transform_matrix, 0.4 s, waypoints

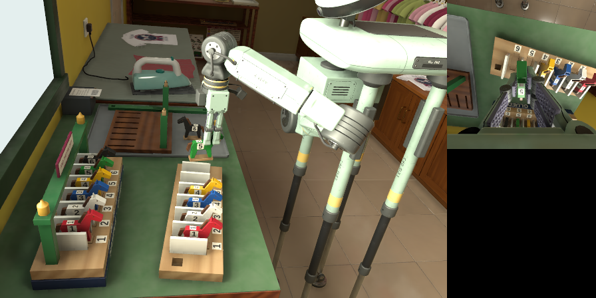R 560 155 1037, 0 0 -100, -9 100 0, 14. Base. Camera 756 1028 1524, -23 -83 -50, -97 20 10
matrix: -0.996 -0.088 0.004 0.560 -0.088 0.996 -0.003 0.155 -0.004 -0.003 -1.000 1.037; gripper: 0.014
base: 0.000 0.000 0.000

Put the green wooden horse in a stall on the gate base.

matrix: -0.984 0.176 0.007 0.560 0.176 0.984 0.001 0.180 -0.007 0.003 -1.000 1.003; gripper: 0.007
